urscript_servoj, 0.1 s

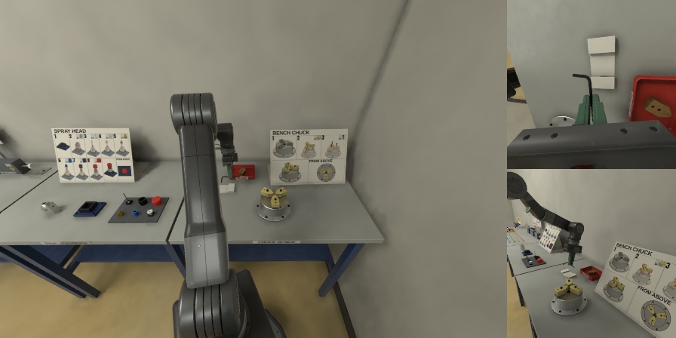R joints 14 51 64 0 79 96, 581 -202 963, -24 6 -97, 90 -35 -25, 4. Torso joints 489. Base. Camera -89 -36 1543, 72 -32 -62, -40 -92 0
servoj([0.2511, 0.8925, 1.1154, -0.0046, 1.3859, 1.6813])
rq_move(245)
set_torso([0.489])
set_base([0.000, 0.000, 0.0000])

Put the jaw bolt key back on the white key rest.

servoj([0.2008, 1.0750, 0.8655, 0.0134, 1.6577, 1.7190])
rq_move(255)
set_base([0.000, 0.000, 0.0001])
